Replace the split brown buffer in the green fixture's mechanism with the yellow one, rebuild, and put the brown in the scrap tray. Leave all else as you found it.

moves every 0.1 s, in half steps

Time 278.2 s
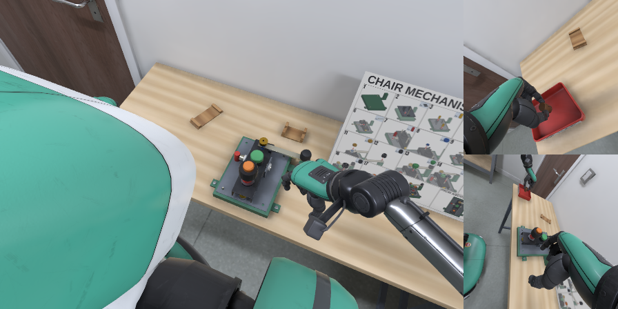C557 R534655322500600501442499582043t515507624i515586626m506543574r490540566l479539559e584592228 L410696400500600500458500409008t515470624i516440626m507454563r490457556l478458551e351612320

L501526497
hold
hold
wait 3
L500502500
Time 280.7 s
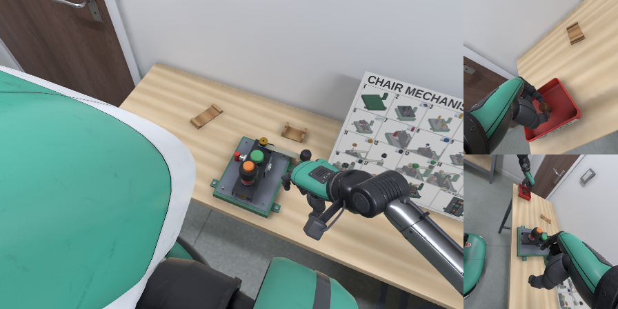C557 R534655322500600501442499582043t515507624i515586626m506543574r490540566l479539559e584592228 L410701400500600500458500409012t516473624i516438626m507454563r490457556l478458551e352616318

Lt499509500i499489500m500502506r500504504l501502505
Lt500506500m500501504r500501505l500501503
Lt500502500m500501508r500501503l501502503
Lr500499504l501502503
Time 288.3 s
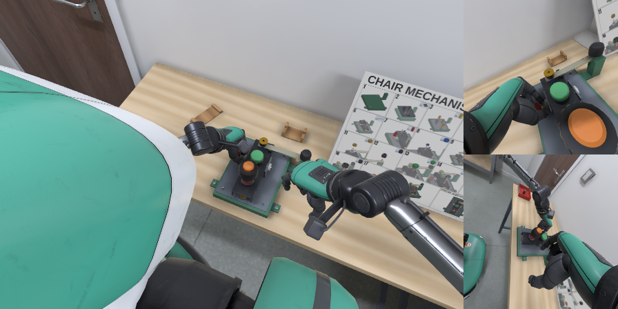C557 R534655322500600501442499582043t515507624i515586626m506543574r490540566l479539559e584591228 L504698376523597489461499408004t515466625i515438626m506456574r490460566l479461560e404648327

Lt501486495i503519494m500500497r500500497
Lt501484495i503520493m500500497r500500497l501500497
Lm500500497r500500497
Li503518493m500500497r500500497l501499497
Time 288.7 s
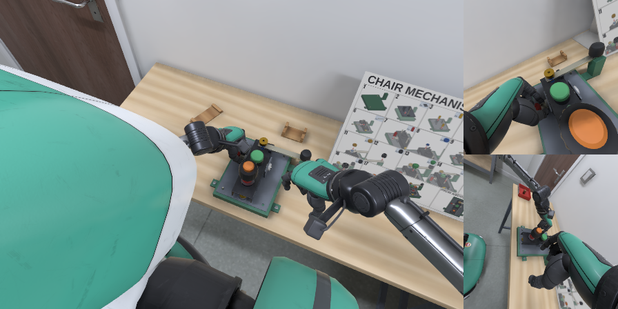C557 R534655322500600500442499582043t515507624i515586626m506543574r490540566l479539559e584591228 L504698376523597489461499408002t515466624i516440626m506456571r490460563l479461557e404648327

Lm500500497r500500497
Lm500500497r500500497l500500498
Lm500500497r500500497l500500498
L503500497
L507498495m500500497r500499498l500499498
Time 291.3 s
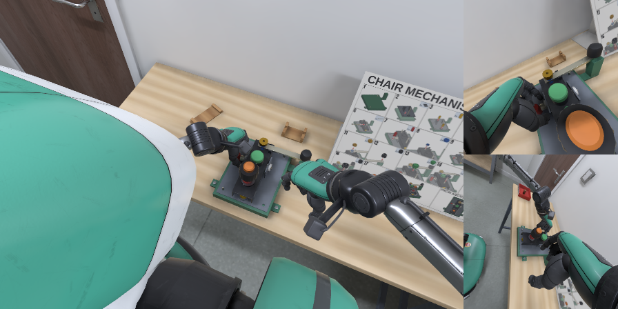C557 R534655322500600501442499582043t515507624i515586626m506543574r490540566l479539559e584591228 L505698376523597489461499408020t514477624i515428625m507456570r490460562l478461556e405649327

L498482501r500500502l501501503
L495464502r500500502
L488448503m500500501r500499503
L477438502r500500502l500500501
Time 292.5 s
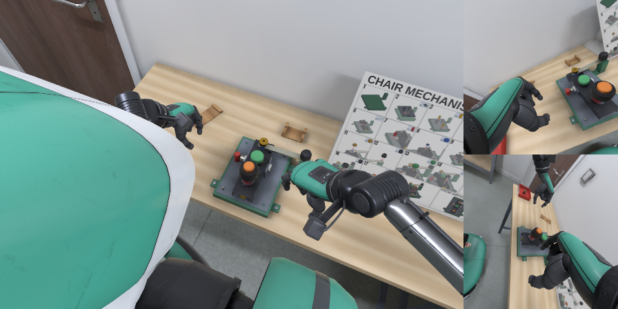C557 R534655322500600501442499582043t515507624i515586626m506543574r490540566l479539559e584591228 L473669372523597489461499408020t514478624i515428625m507457574r490460566l479461559e373636327

L477488497
hold
hold
hold
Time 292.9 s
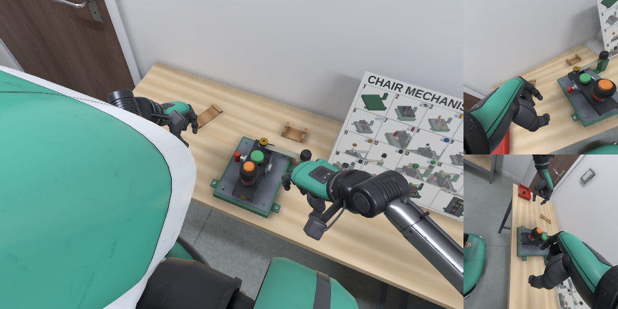C557 R534655322500600500442499582043t515507624i515586626m506543574r490540566l479539559e584591228 L472668372523597489461499408020t514478624i515428625m507457574r490460566l479461559e371634326

hold
hold
hold
hold
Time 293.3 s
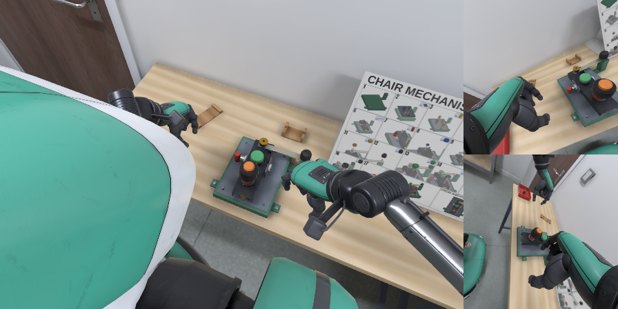C557 R534655322500600501442499582043t515507624i515586626m506543574r490540566l479539559e584591228 L472668372523597489461499408020t514478624i515428625m507457574r490460566l479461559e371634327

hold
hold
hold
hold
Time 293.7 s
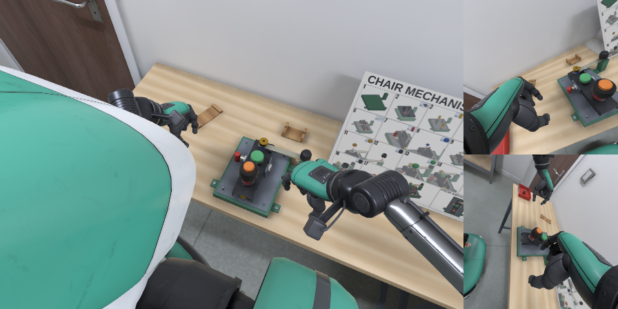C557 R534655322500600501442499582043t515507624i515586626m506543574r490540566l479539559e584591228 L472668372523597489461499408020t514478624i515428625m507457574r490460566l479461559e371634327

done
